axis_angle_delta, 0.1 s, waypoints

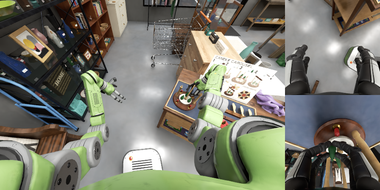R 539 -459 78, -2 35 -94, -100 -5 0, 0, tips 18 -9 144, 18 6 144, -18 13 146, -18 -15 146. L 561 142 127, 19 -42 -89, -88 -47 3, 126, tips 18 74 147, 18 -74 147, -18 -74 147, -18 74 147. Base. Camera 107 -9 737, 57 -6 -82, -10 -100 0

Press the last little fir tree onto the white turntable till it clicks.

right position: 0.0 0.0 0.1; thumb: 0.0 0.4 -0.1; index: 0.0 -0.5 -0.2; middle: 0.0 -1.1 -0.5; ring: 0.0 1.1 -0.5
left position: 0.0 0.0 0.0; rotation: -0.51 -0.86 0.00 0.1
base: 0.0 0.0 0.1
